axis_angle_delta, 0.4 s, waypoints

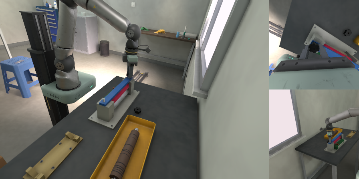R 479 36 928, 0 0 -100, 58 -82 0, 35. Camera 738 -616 1270, -27 80 -53, 92 37 10

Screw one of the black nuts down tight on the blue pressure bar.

rotation: -0.02 0.02 1.00 0.2; gripper: 5.0
